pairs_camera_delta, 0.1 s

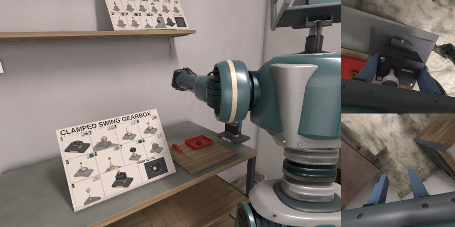R 638 23 966, 6 95 30, -100 4 5, 41. L 330 74 1085, 6 95 30, 56 22 -80, 67. Base. Camera 530, -6 -95 -30

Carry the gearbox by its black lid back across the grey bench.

R: position x=+0 y=+0 z=-2 | L: position x=-30 y=-12 z=+9 rotation rx=+0.2 ry=-4.9 rz=-1.1 grip=-10 | base forward=+0 left=+0 turn_left=+0.0
